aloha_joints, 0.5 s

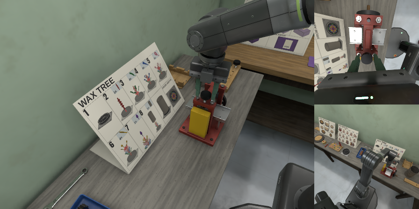R joints 9 25 95 0 60 -107, 470 -131 200, 0 0 -100, -99 -14 0, 41. Torso joints 454. Camera 326 355 626, 42 -59 -69, -84 -54 -5
[0.157, 0.437, 1.651, 0.001, 1.055, -1.867, 0.37, 0.454]

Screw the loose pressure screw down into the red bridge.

[0.156, 0.437, 1.651, -0.003, 1.055, -1.542, 0.01, 0.454]
